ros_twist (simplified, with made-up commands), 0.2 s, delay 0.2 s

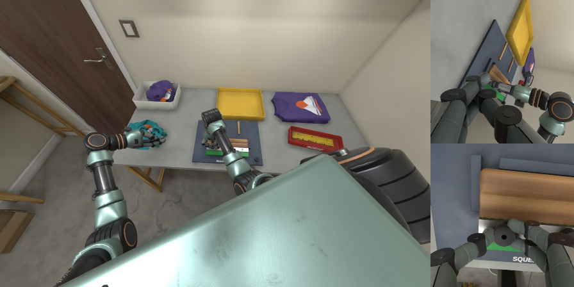R 504 -192 859, 0 0 -100, -34 -94 0, 14, tips 0 -16 144, 12 15 145, -12 15 145. L 572 37 1008, 18 -85 -50, 10 -49 87, 0, tips 0 -28 139, 12 -24 155, -12 -19 153. Base. Camera 116 -29 1554, 48 -23 -85, -42 -91 0

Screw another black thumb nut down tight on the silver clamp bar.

right_twist: {linear: {x: -0.001, y: -0.002, z: 0.000}, angular: {x: -0.01, y: 0.00, z: -2.12}}
right_gripper: {position: 0.006}
right_thumb: {thumb_x: 0.000, thumb_y: -0.155, thumb_z: 0.085}
right_index: {index_x: 0.000, index_y: 0.116, index_z: 0.060}
right_middle: {middle_x: 0.000, middle_y: 0.126, middle_z: 0.065}
left_twist: {linear: {x: 0.000, y: 0.000, z: 0.000}, angular: {x: 0.00, y: 0.00, z: 0.00}}
left_gripper: {position: 0.000}
left_thumb: {thumb_x: 0.000, thumb_y: 0.000, thumb_z: 0.000}
left_index: {index_x: 0.000, index_y: 0.000, index_z: 0.000}
left_middle: {middle_x: 0.000, middle_y: 0.000, middle_z: 0.000}
cmd_vel: {linear: {x: 0.000, y: 0.000}, angular: {z: 0.00}}
